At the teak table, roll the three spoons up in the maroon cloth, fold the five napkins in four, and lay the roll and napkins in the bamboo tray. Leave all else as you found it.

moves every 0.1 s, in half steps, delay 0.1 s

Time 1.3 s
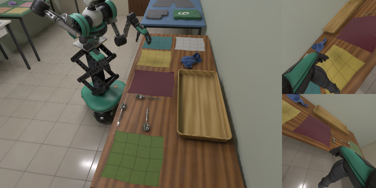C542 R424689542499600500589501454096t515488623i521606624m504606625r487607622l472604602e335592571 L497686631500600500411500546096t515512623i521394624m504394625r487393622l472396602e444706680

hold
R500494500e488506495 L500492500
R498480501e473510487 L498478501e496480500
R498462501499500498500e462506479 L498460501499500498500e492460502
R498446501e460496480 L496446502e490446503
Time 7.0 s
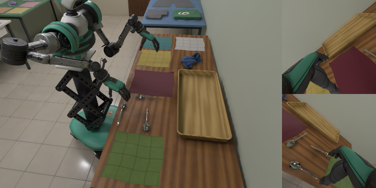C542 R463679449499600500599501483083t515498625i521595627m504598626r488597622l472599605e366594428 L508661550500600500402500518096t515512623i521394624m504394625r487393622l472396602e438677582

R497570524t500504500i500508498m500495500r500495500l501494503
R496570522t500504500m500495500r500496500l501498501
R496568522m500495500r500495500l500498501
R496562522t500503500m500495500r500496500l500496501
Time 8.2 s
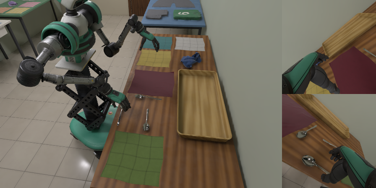C542 R462708458499600500599501484068t515509625i521603625m504582626r488583622l472584609e374618423 L508661550500600500402500518096t515512623i521394624m504394625r487393622l472396602e438677582

Rt500512499i500494502m500496499l500504500
Rt500501500i500499500m500500499r500499500l500500499
Rt500501500i500494500m500501500r500497500l500498500
Rt500496500i500492499
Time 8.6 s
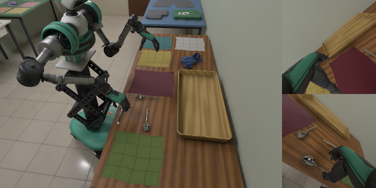C542 R462708458499600500599501484060t515515624i521599626m504580625r488584622l473586610e374618423 L508661550500600500402500518096t515512623i521394624m504394625r487393622l472396602e438677582

Ri500490500
Ri500490500
Rt500504500i500499500m500499500
Rt501520497i500493500m500494499r500499500l500499500
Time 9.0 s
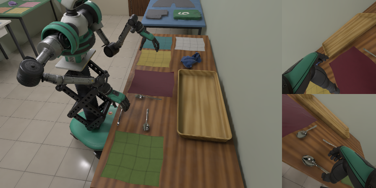C542 R462708458499600500599501484058t515512624i521588626m504582625r488583622l472584610e374618423 L508661550500600500402500518096t515512623i521394624m504394625r487393622l472396602e438677582

R500502500t500501500i500498500m500498500r500498500l500498500
R500506500i500496500
R499512503t499491501i500497499m500500501r500497500l500498500
R499518503t500498500i500496499m500499500l500498500
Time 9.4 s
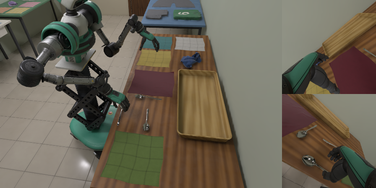C542 R462709458499600500599501484051t515516624i521585626m504579625r488581622l472582610e374618423 L508661550500600500402500518096t515512623i521394624m504394625r487393622l472396602e438677582

R499524503t500502500i500496500m500497500r500497500l500497500
R499528503501500497500i500495500r500497500
R497530504t500503500i500495500m500497500r500497500l500497500
R496530502t500499500i500499500m500499500r500497500
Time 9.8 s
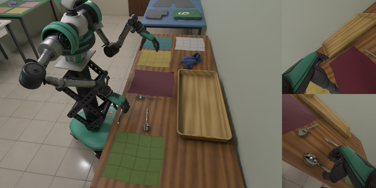C542 R462714458500600500599500484046t515517624i521579625m504577625r488577622l472579610e375622423 L508661550500600500402500518096t515512623i521394624m504394625r487393622l472396602e438677582

R499528503t501511498i500495499m500497499r500497500l500497500
R499526503t500502500i500498500m500497500l500499500
R499522503t500503500i500496500m500496500r500497500l500497500
R498514501t500500501i500500501m500500501
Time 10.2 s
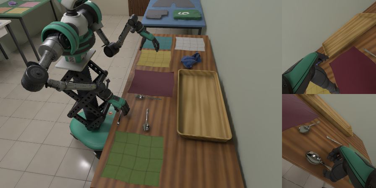C542 R461719459501600500599500484037t516522624i521575625m504573625r488574622l472577610e376626423 L508661550500600500402500518096t515512623i521394624m504394625r487393622l472396602e438677582

R500508500t500510499i500495500m500498500
R500502500t499500500i500498500m500499500
R500500500t500504499i500497499m500497499
Rt500495501i501500500m499500500
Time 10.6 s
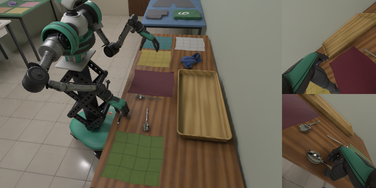C542 R461721459501600500599499484031t515526624i521571625m504572625r488572622l472575610e376627424 L508661550500600500402500518096t515512623i521394624m504394625r487393622l472396602e438677582

Rm500501500
Rt500500501i500499501m500497501r500496500l500497500
Rt500504500i500496500m500495500r500495500l500496500
Rt500505500r500495500l500495500
Rt500505500i500495500m500494500r500495500l501495500
